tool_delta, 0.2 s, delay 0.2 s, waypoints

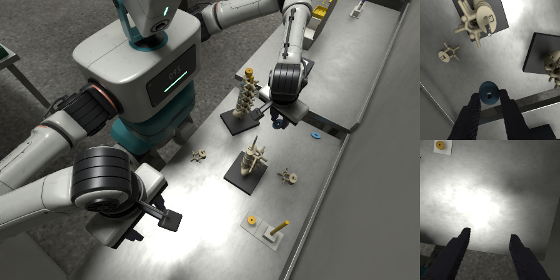R -122 508 96, 0 100 0, -56 0 -83, 62. L 243 578 420, 27 93 25, -67 0 74, 31. Base. Camera 873, 2 86 51, 100 -2 0

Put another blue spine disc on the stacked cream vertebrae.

R500500500500500501500 L542521454490487478494 B499500500
